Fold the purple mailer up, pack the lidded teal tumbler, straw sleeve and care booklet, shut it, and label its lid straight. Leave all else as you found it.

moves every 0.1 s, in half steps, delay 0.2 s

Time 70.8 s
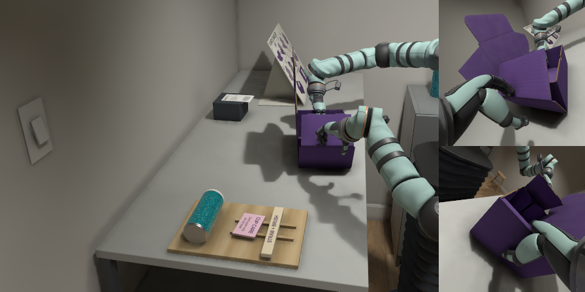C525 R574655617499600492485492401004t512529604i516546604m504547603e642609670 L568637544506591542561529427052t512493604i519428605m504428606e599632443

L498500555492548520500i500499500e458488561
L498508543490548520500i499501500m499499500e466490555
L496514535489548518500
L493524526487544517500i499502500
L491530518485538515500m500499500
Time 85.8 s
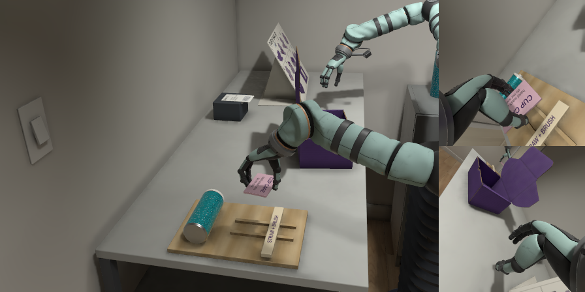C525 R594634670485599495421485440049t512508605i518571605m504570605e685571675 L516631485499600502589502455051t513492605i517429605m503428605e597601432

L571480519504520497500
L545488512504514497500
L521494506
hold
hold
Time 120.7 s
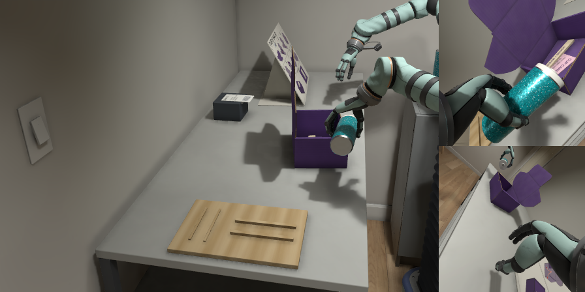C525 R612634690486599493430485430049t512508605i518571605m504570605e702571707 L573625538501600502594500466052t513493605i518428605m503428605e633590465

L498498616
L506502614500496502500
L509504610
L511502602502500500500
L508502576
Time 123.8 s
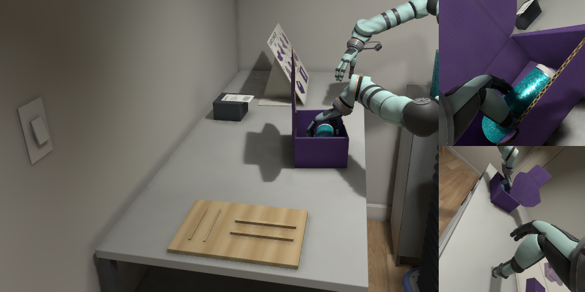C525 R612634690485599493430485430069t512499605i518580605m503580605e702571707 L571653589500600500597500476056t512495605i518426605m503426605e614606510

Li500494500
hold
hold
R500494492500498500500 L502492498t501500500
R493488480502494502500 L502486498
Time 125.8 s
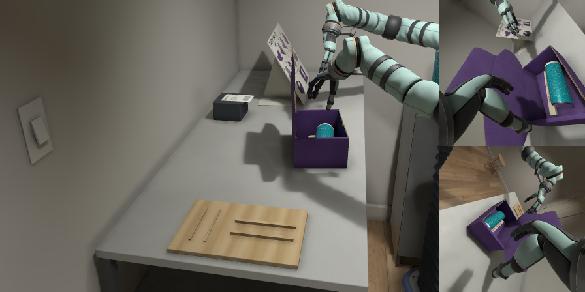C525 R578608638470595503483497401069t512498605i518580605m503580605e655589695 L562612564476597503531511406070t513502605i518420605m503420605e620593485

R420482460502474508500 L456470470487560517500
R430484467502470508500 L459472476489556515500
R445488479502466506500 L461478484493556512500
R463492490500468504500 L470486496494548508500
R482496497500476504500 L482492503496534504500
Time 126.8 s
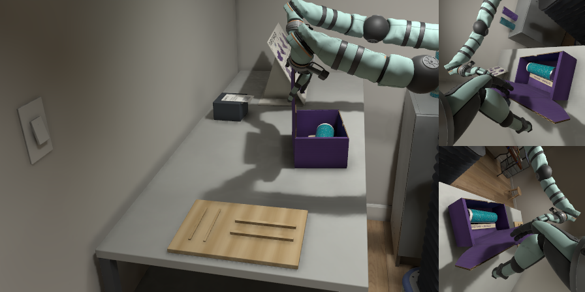C525 R551603626464593490528500404069t512498605i518580605m503580605e628581655 L544603557467593518453501412070t513502605i518420605m503420605e613580515

hold
hold
R506498500
hold
R510498500
hold
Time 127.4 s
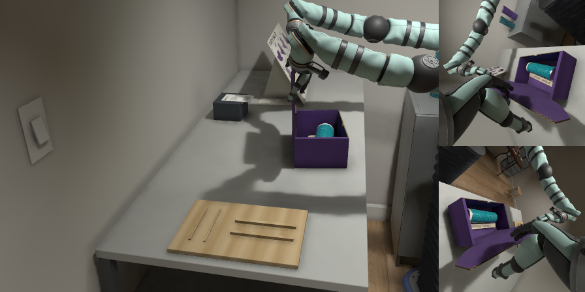C525 R551603626464593490527500404069t512498605i518580605m503580605e628581655 L544603557467593518453500412070t513502605i518420605m503420605e613580516

hold
hold
R506496500
hold
R506504498 L508506500
R506516496 L508516502
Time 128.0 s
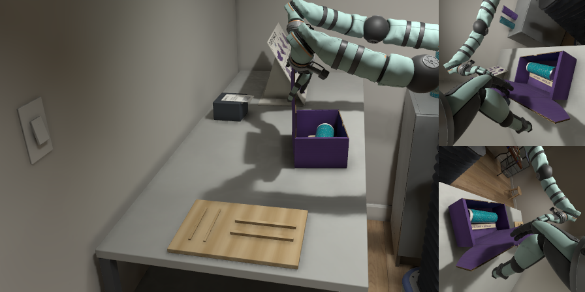C525 R552603626464593490527500404069t512498605i518580605m503580605e628581657 L544603557467593518453500412070t513502605i518420605m503420605e613580516

R504528496 L510528501
R502536494 L510536501
R504534492500498502500 L510532501
R504524496 L508524504
R506510498 L508512502
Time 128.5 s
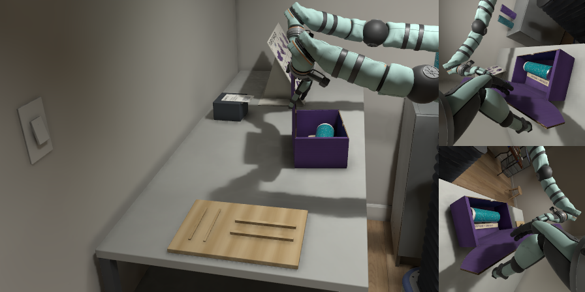C525 R552609625464593490527500404069t512498605i518580605m503580605e628586658 L544610558467593517453500412070t513502605i518420605m503420605e613586511

R506502500
Rt501500500
hold
hold
hold
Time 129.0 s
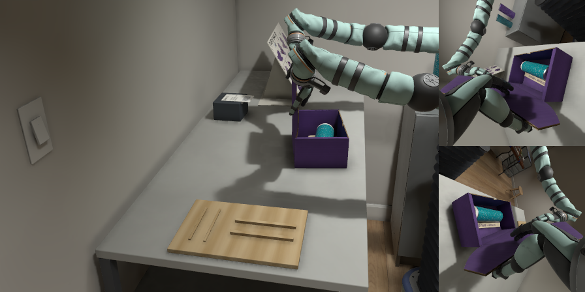C525 R552613624464593490528500404070t512498605i518580605m504581605e628588659 L545613558467593518453500412070t513502604i518420605m503420605e613590509

hold
hold
L506498502
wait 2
R506498496500516500500t500501500i500498500m500498500 L506498502500484500500t500498500i500501500m500501500
R510500492500532500500t500506500i500493500m500493500 L510500503500468500500t500493500i500507500m500507500
R514500493500540500500t500511500i500488500m500488500e523512551 L516500503500460500500t500499500i500512500m500512500
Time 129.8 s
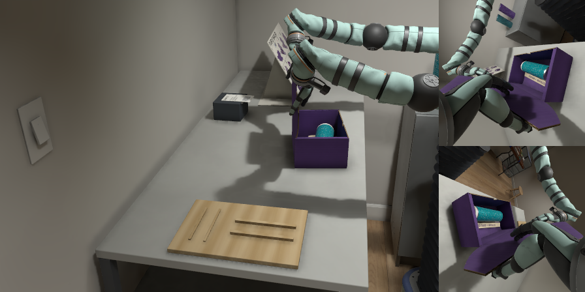C525 R551613624464593490526500404070t513498605i518580605m504581605e628588659 L545613558467593517455500411070t513502604i518420605m503420605e613590509

R518498495498544500500t500499500i500488500m499488500 L518500501500456500500i500512500m500512500
R520498495498546500500i500488500m499488500 L520498501500454500500t501502500i500511500m500512500
R520498493498548500500i500488500m499488500 L520498501502452502500i500512500m499512500e512496455
R518498493500550502500t502498500i500488500m499488500 L520498503502450502500i500512500m499513500e514492461
R519498489502550504500i500494500m499487500 L522498507500452504500m499513500
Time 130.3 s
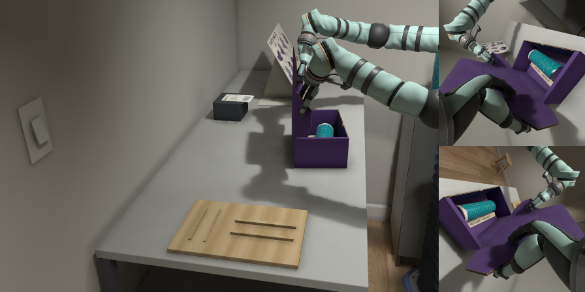C525 R555613623463593506486500401055t510499604i518565605m504569606e635591673 L549614559463593501494499400056t511501604i518435606m504432606e616595495

R521498485502540508500i500494500m499499499 L525498511498462508500i500506500m500501499
R523498483505526512500t502507501i500497499m500497498 L527498513499474512500t502494501i499502499m500502498
R525500479507508516500t502515501i500493497m500497497 L529500517497492518500t502485501i499505498m500503497
R527504475509492520500t502522500i499491496m500495498 L531504520495508520500t502478501i499509497m500506498
R525508475509480522500t502518500m500496499 L529510521495520522500t502480500i500508497
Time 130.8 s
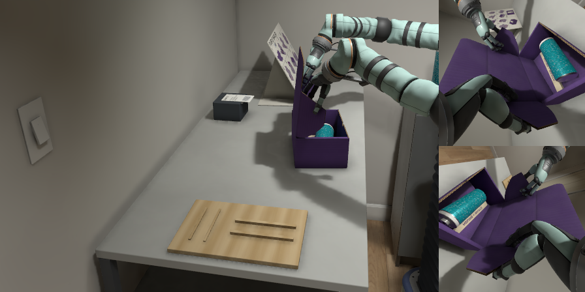C525 R560614619460589521453500412045t511499605i518554605m504561605e640587680 L555614561457589488528500404046t511501604i518446605m504440605e619592486

R517510481507478520500t502516498i500492498m500494499 L521510515495522520500t502482498i500509497m500507499
R507506490504488510500t502515497i500490499m500490499 Lt502484496i500511498m500510499
Rt502513497i500490499m500490499 L500500502t501487496i500510499m500510499
Rt502511497i499491499m500491500 Lt501489497i499509499m500509499
Rt501510498i499492499m500492500 Lt501491498i499507499m500507500
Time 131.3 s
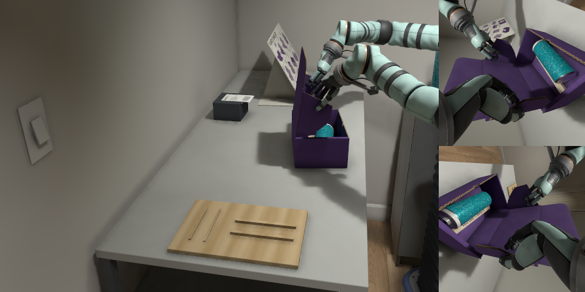C525 R564616615445581520465500406011t512521604i517540602m504551603e642590683 L559616565442581491515500401009t513477603i517460601m504451603e621596483

Rt501508498i499493499m500494500 Lt501493499i499506499m500505500
R502498498500498502500t501504499i500496499m500496500 L502498500500502502500t501497500i500503500m500503501
R502500496500496504500t501502500i501497499m500498501 L500498504500506504500t501499500i501502500
R506506494502490510500t501501500i501499500m500500501 L504504508499512512500t501500500i501500500m500500501
R509516490507478520500t502500500i501501501 L510514509499522522500t501501500i501499501m500499501
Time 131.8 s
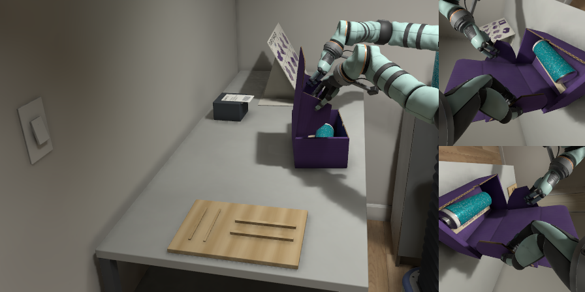C525 R564616614444580520466500406001t512524603i516534602m504541603e642590683 L559616565441581492514500401001t512476603i516464603m504459603e621596483

R511522487507472528500t502499500i500502501m500501501 L512522507499528530500t500501500i500498501
R512522491506474532500t501499501 L512524505500526532500t501501500
R510524498506480532500t501507501i501508503m500509501 L510524501501520530500t501492501i501492503m500491501
R506524504505488530500i500517502 L506524496503512528500t501492501i500484502m500489501
R504518504503496522500t501509500m500509501 L504520496503504522500t501491500m500491500
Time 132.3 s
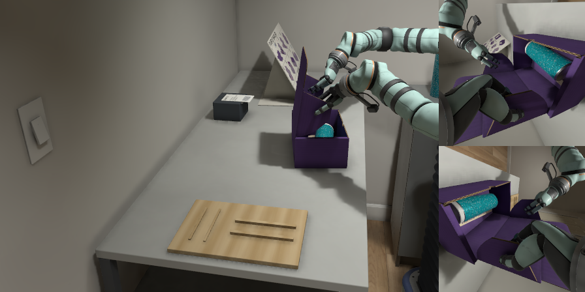C525 R566621612424565511486500401007t512519604i517536603m503542605e645597686 L561621567424565505493500400008t512481604i517463604m504459605e624604479

Rt501507499i500511501m500506500 L504508498500500510500t501493499m500494500
R502500500t501506499i500505500 L502500500t501494499i500495500
L502498500t502494499
R502498500500500502500 L504498500500500502500
R502506498500500506500t502504499 L502504500500500506500t502496499
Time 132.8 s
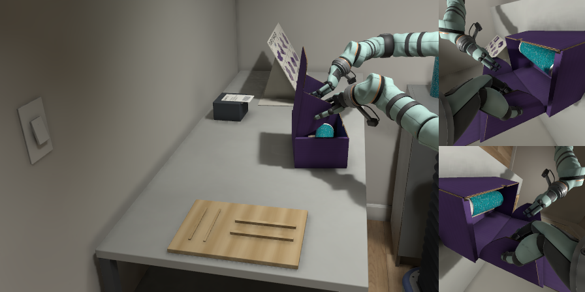C525 R566624613417554509489500401014t512526605i518552606m503553605e649604689 L561624566417554509490500401014t512474605i517448606m504447605e627611476

R502512498500498510500t502503499 L502510500502500510500
R502508500 L502508500
R502500500500500502500t501502499 L502502502500500502500
Rt501501499 Lt501499499
hold
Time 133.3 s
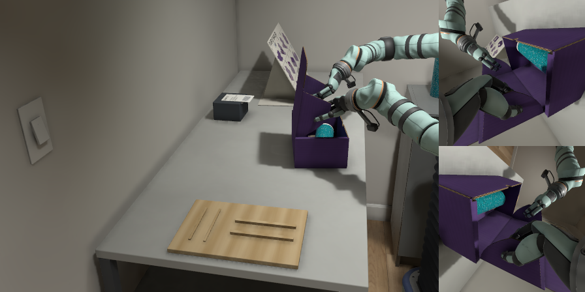C525 R566626613414550509490500401013t513528604i518553605m503553605e650607689 L561626566414550509490500401013t513472604i518447606m504447605e629614476

Rt501501499
R502498500t500499500i500495500m500496500 L502498500t501500500i500506500m500505500
R502500502 L502500498t500501500
R502502504t500499500i500495500m500496500 L502500496i500506499m500505500
R502500504i500494500m500495500 L502500496i500507499m500505500
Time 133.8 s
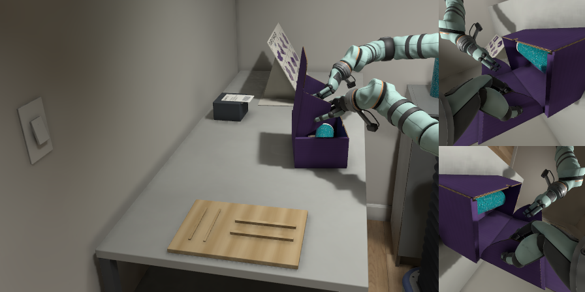C525 R566626613414550509490500401013t512525604i518551606m503552605e650607689 L561626566414550509490500401012t513474604i518449606m504449605e629614476

R502498504i500495500 L502498496t501500500i500506500m500505500
R502496504t501500500i500494499m500495500 L502498494m500505500
Rm500495500 Lt501498500i500501500m500500499
R504498500t501502500i500498500m500500499 Lt501491498i500503498m500501499
R504498500t501509498i500496498m500500499 Lt501485496i499507496m500502498
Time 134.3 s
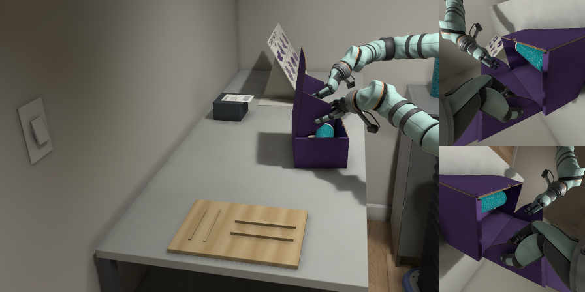C525 R566626614414550509490500401008t512523604i518543605m503545605e651607690 L561626565414550509490500401007t512476605i518457606m504456605e629614475

Rt502516496i499492496m500499498 Lt502480493i499509495m500504498
R502496500t502519494i499490495m500496498 L502496500t502484494
Lt502485495i499510496m500504499
Rt502515495i499490496m500496499 Li499511495
Lt502485495i500512495
